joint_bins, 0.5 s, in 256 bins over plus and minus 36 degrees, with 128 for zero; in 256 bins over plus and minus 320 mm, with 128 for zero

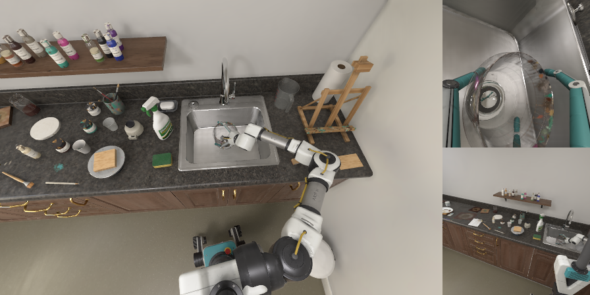R joints 87 52 -97 91 -126 34 -79, 759 -176 798, 71 24 -66, 59 -71 37, 152, tips 0 -84 199, 67 39 201, -74 44 199. Torso joints 269. Base. Camera 135 -23 1775, 47 -11 -88, -23 -97 0

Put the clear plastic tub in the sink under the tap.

128 128 128 128 128 128 128 236 129 121 127 132 130 128 121 134 127 128 128 128 128
